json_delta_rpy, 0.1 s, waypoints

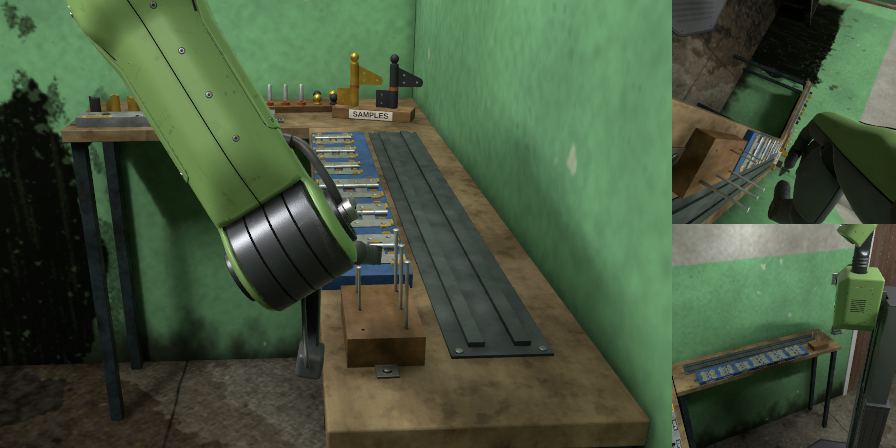R 110 -539 135, 93 -16 -32, 13 99 -12, 8, tips 18 31 106, 18 64 108, 7 43 74, -10 40 66. Base. Camera -412 -864 406, 78 51 -37, 55 -84 0

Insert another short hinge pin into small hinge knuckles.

{"arm": {"position": {"x": 13.1, "y": 16.9, "z": -25.5}, "rotation": {"roll": 1.3, "pitch": -3.7, "yaw": -5.4}, "thumb": {"thumb_x": 0.1, "thumb_y": 0.3, "thumb_z": 0.4}, "index": {"index_x": 0.5, "index_y": -0.2, "index_z": 0.0}, "middle": {"middle_x": 0.0, "middle_y": -0.3, "middle_z": -0.6}, "ring": {"ring_x": 0.0, "ring_y": 0.0, "ring_z": 0.1}}}
